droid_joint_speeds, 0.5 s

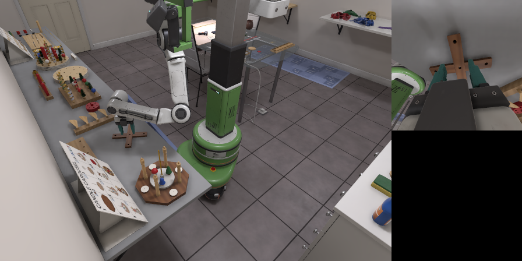R joints -74 39 108 117 -38 -101 -104, 614 -48 830, -1 0 -100, 84 -54 -1, 54. Torso joints 515. Base. Camera 952 977 1718, -48 -58 -66, -78 63 1

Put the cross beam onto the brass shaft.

[0.00, -0.02, 0.03, -0.03, 0.03, 0.03, 0.00, 0.43, 0.000, 0.000, 0.000, 0.000]
